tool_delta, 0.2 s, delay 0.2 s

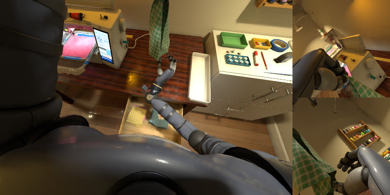R 99 402 416, -5 -21 98, 86 -51 -7, 30, tips 15 24 125, 21 69 125, 4 70 125, -13 70 122, -28 72 109. L 49 154 457, -38 88 30, 69 48 -54, 0, tips 16 -44 124, 22 -52 126, 4 -44 124, -13 -47 122, -27 -49 109. Base. Camera 802, 0 91 42, 100 0 0

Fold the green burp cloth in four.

R509505505494501483499t500500500i500500500r500500500l500500500 L500500500t505464479i497525487m501508495r500500500l500500500 B500500500
